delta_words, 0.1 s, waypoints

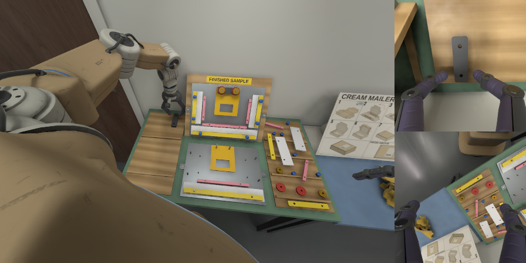R 427 338 87, 0 100 0, -77 0 64, 126, tips 0 -74 146, 0 74 147. L -119 579 570, 0 100 0, -100 0 8, 40, tips 0 29 145, 0 -28 146. Base. Head 40 52. Camera 631, 0 79 61, 100 0 0

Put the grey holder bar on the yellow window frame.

R right 0 tipaway 0 L left 1 down 23 away 1 open 1t500501500i500499500 B500500500 E499500
